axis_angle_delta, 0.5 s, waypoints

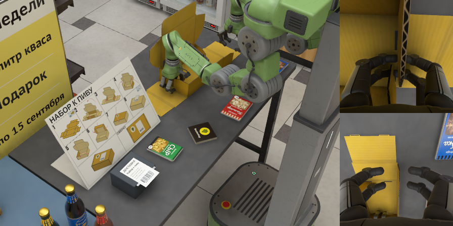R 404 -205 89, 0 0 -100, -100 0 0, 46, tips 19 -31 130, 18 31 130, -18 30 130, -18 -31 130. L 497 116 -3, 1 0 -100, 1 100 0, 0, tips 19 10 127, 18 -3 127, -18 -16 127, -18 1 127. Base. Camera -436 1265 1298, 45 -55 -70, -77 -64 0

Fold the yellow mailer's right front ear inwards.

right position: 0.0 0.2 -3.0; rotation: -0.70 0.69 -0.20 0.2; gripper: 4.7; thumb: 0.0 0.0 0.1; index: 0.0 0.0 0.0; middle: 0.0 0.0 0.0; ring: 0.0 -0.1 0.0
left position: -0.2 0.0 -1.5; rotation: 0.02 0.99 0.11 0.6; thumb: 0.0 -0.6 -0.1; index: 0.0 0.8 -0.2; middle: 0.0 0.7 -0.2; ring: 0.0 -0.6 -0.3
base: 0.0 0.0 0.0
